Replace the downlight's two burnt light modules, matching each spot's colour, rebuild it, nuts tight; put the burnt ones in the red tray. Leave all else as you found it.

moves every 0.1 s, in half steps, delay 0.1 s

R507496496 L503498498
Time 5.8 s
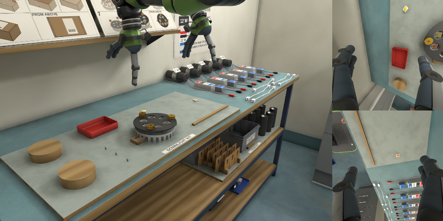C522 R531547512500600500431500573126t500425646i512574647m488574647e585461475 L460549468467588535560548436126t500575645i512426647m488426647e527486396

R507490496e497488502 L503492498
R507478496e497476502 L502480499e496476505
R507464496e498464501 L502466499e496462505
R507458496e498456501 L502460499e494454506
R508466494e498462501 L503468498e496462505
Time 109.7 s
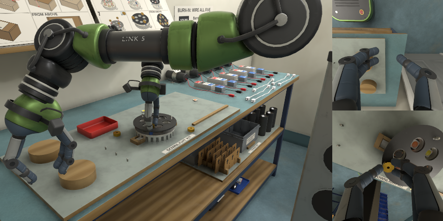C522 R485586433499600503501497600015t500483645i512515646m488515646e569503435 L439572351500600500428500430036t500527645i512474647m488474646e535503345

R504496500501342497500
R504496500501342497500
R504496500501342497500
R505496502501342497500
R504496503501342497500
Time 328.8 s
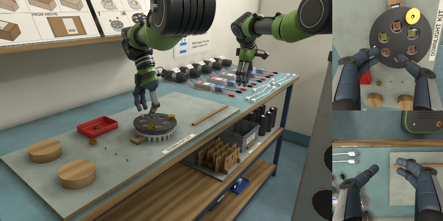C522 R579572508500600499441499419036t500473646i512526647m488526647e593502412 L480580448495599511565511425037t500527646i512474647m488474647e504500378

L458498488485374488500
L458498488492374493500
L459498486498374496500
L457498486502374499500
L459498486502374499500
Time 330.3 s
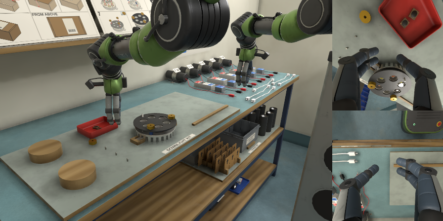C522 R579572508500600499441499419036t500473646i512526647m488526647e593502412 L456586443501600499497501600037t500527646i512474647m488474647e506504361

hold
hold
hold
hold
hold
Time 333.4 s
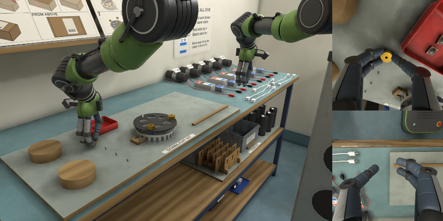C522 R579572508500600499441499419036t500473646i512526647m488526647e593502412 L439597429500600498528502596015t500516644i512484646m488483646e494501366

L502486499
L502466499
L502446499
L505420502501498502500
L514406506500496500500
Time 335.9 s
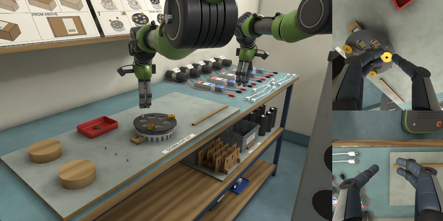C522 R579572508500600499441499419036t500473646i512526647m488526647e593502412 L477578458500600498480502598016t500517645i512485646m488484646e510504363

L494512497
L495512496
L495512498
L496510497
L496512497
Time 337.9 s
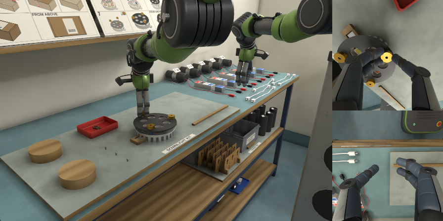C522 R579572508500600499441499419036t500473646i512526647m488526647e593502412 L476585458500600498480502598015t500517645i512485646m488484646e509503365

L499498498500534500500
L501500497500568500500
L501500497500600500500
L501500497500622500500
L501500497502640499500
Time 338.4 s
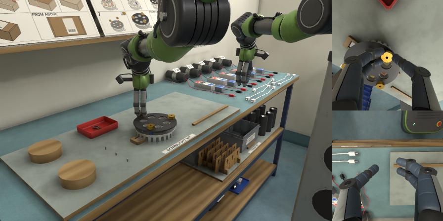C522 R579572508500600499441499419036t500473646i512526647m488526647e593502412 L476585458499600497524503597015t500517645i512485646m488485646e506503367

L501500497502654499500
L501500497502658499500
L503500496501660497500
L500500496499660498500
L500500496499660498500
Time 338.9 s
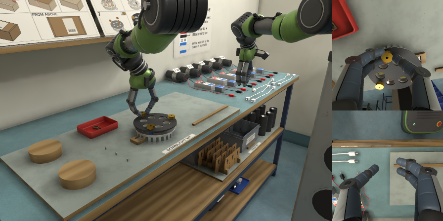C522 R579572508500600499441499419036t500473646i512526647m488526647e593502412 L476585458497600500594503535015t500517645i512485646m488485646e500499378

L499498494497660499500
L499498494497658499500
L499498494496658500500t500488495i500506497m500508497
L497498495496658500500
L497498495496660502500
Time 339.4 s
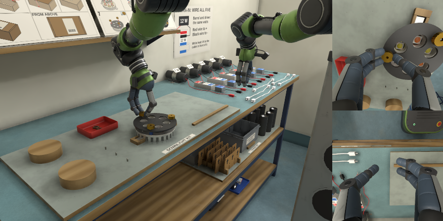C522 R579572508500600499441499419036t500473646i512526647m488526647e593502412 L476586457498600503573503432015t500518645i512485646m488485646e494490396

L497498495498660501500
L495498496498660501500
L495498496497660504500
L496498497497658504500
L496498497500658504500
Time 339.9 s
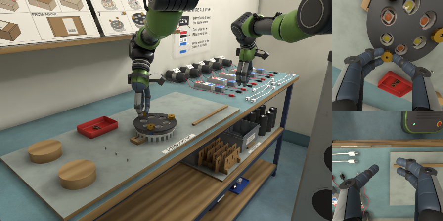C522 R579572508500600499441499419036t500473646i512526647m488526647e593502412 L476586457501600503470503405015t500517645i512484646m488485646e500489399

L497498499499658503500
L497498499499658503500
L497498499499658503500
L497498499501658502500
L500498500502656504500
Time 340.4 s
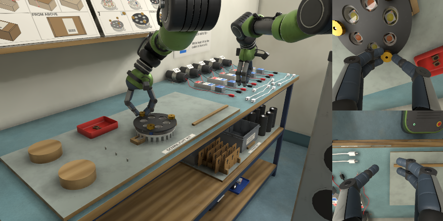C522 R579572508500600499441499419036t500473646i512526647m488526647e593502412 L475586458503600500401503484015t500516644i512484646m488484646e508498383

L500498500502648504500
L500498500504638503500t500490497i500508498
L499498498504606503500t500495499i500504499m500504499
L499496498503564501500t500501500i500499500m500499500
Lt500502500i500498500m500499500
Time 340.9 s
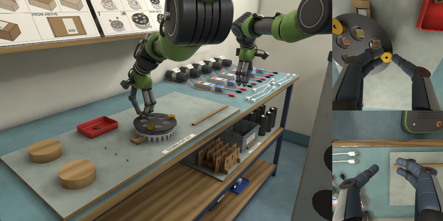C522 R579572508500600499441499419036t500473646i512526647m488526647e593502412 L475585458501600499432501573017t500517645i512483646m488483646e510503367

L499498498t500503500i500498500m500498500
hold
hold
L502500495500474500500i500500499m500501499
L502500495500436500500
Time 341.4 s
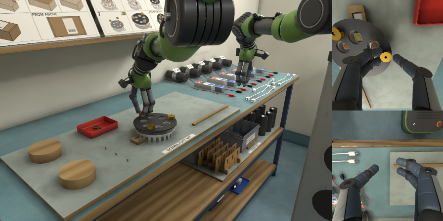C522 R579572508500600499441499419036t500473646i512526647m488526647e593502412 L475585458501600499434502575022t500520645i512481646m488480647e510503366

L500500496500398500500
L499500498500372500500
L497498499501360502500
L499498498501354502500
L500496496501352502500
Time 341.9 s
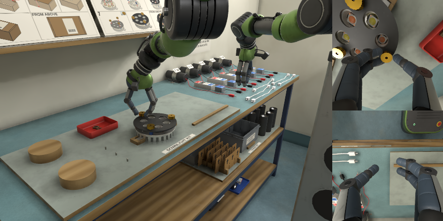C522 R579572508500600499441499419036t500473646i512526647m488526647e593502412 L475586457502600500401502510022t500520645i512481645m488481646e509501374

L500496496498352501500
L502496495497352499500
L503498496497352499500
L503498496499350498500
L503498496499350498500
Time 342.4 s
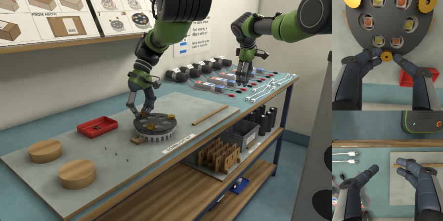C522 R579572508500600499441499419036t500473646i512526647m488526647e593502412 L475586457500600503440502420022t500520645i512481645m488481646e505494392

L504496495498352496500
L504496495498352496500
L504496495500352496500
L503496496500352496500t500499499
L504496498501352497500
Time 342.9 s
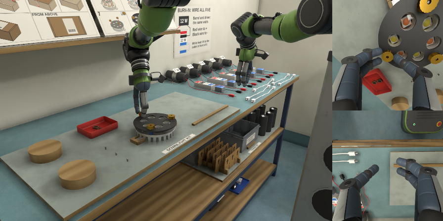C522 R579572508500600499441499419036t500473646i512526647m488526647e593502412 L476586457498600502539503408022t500520645i512481645m488481646e497487402

L502498499501352497500
L502498499501352497500
L502498499501352497500
L502498499501352497500
L502498499502352499500t500498500
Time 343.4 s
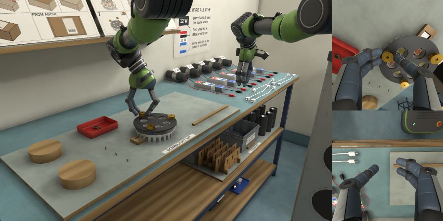C522 R579572508500600499441499419036t500473646i512526647m488526647e593502412 L476585458497600500599503487022t500520644i512481645m488481646e495493391

L500498500504352498500
L499498498504352498500
L499498498503352501500
L499500498503352501500
L499500498503356501500t500501501i500502501m500503501
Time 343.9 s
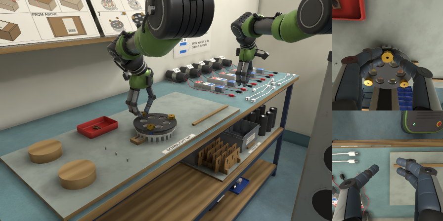C522 R579572508500600499441499419036t500473646i512526647m488526647e593502412 L476585458499600497561503579022t500520645i512481645m488481646e502501374

L499500498503368501500t500502501
L499500498503382501500i500503501m500503501
L500500500504410503500i500504500m500504500
L501498502504444503500i500504500m500501500
L501498502t500497499i500501500m500503499
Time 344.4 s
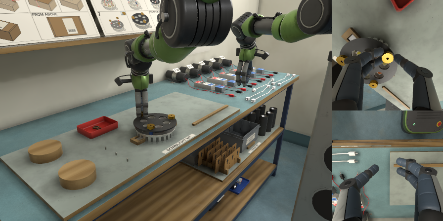C522 R579572508500600499441499419036t500473646i512526647m488526647e593502412 L476586458501600498482502598021t500522646i512484646m488484647e508503365

Lt500492497i500504498m500507497
Lt500487495i500507497m500511496
Lt500488496i500508497m500511496
L500498500500506500500t500493498i500505498m500509497
L502498499500532500500t500494499
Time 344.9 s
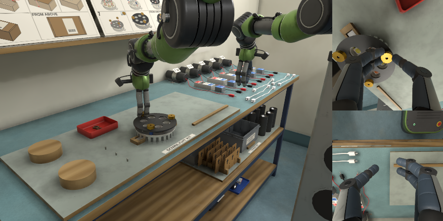C522 R579572508500600499441499419036t500473646i512526647m488526647e593502412 L475586458500600498475502597016t500517644i512486646m488484647e509503365

L503498501500564500500
L503498501500592500500t500493497
L503498501500616500500t500494498i500504499
L504498500500632500500
L504498498502646499500m500508497
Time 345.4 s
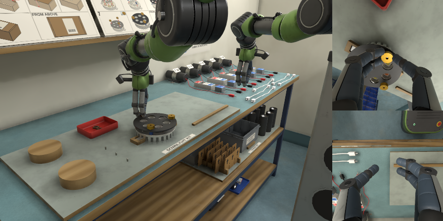C522 R579572508500600499441499419036t500473646i512526647m488526647e593502412 L476586458499600497527503596016t500518644i512486646m488484647e507503367

L504498498502654499500t500492497i500505498m500509497
L504498498501658497500t500491497i500506498
L503498496499658498500t500489496i500507497m500510496
L502498495499658498500
L502498495499658498500
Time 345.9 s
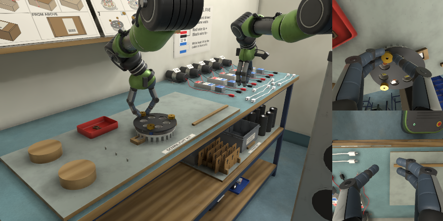C522 R579572508500600499441499419036t500473646i512526647m488526647e593502412 L476586458497600500598503522015t500518644i512486646m488485646e498498381

L502496495497658499500i500506498
L499496494497658499500
L499496494498658501500
L497496495498658501500
L497498495498658501500
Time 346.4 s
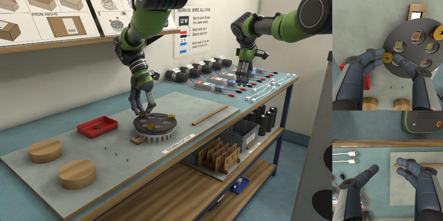C522 R579572508500600499441499419036t500473646i512526647m488526647e593502412 L476586458499600503563503422015t500518644i512486646m488485646e494488399

L495498496499660503500
L496498497499660503500
L495498498499658503500
L495496498499658503500
L496496500499658503500
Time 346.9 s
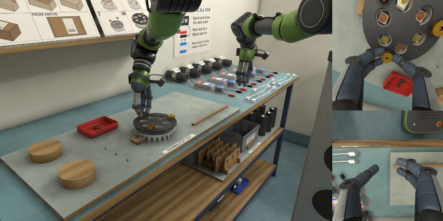C522 R579572508500600499441499419036t500473646i512526647m488526647e593502412 L476586457502600502458503409015t500518644i512486646m488485646e501490399

L496498500500658504500
L496498502502658504500
L496498502502658504500
L499496503501658502500
L499496503501652502500
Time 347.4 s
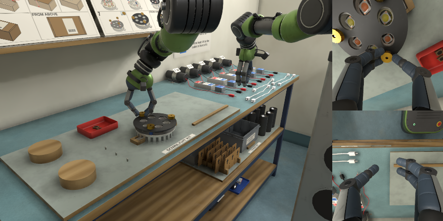C522 R579572508500600499441499419036t500473646i512526647m488526647e593502412 L475586458503600499400503497015t500517644i512485646m488484646e508499381

L501496502503642501500
L498496501504614503500t500495498i500504498m500505498
L500494500505570502500t500499500i500500501m500501500
L500494500504510503500t500502500i500498500m500499500
L501494497503450501500t500503500i500497500m500498500
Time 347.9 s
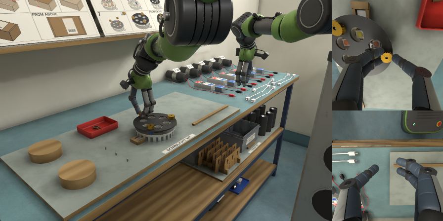C522 R579572508500600499441499419036t500473646i512526647m488526647e593502412 L475586458501600498429502571017t500517644i512484647m488483647e510503368

L500498496500402500500
L500500496500370500500
L498500496500352500500
L498498496501344502500i500499500m500498500
L500496496498342501500t500501501i500498500
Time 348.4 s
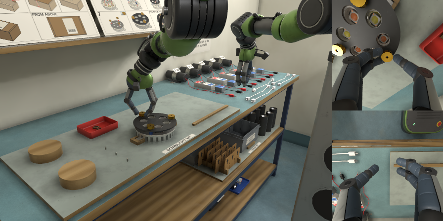C522 R579572508500600499441499419036t500473646i512526647m488526647e593502412 L476586458503600501400503505022t500520644i512481646m488481647e509501375

L502498495498342501500
L502498495497342499500
L501498493497342499500t500501500
L501496493496342497500t500501500
L503496494496342497500
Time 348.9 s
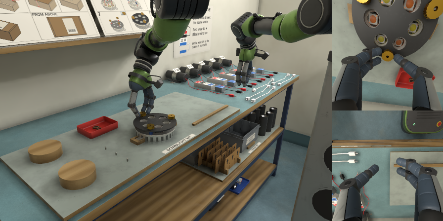C522 R579572508500600499441499419036t500473646i512526647m488526647e593502412 L475586458500600504451503413025t500521645i512480646m488480647e504493394

L503496494498340496500
L506498495498340496500
L503498494500340496500
L504498495500342496500
L503498496502342495500
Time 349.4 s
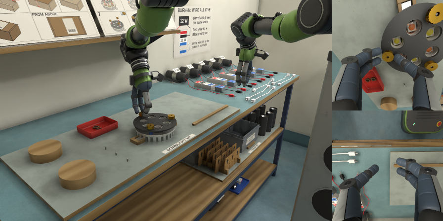C522 R579572508500600499441499419036t500473646i512526647m488526647e593502412 L476585458497600502556504418025t500522645i512480646m488479647e496487401

L504498498502342495500
L504498498503342496500
L504498500503342496500
L502498499504340498500
L502498499504340498500
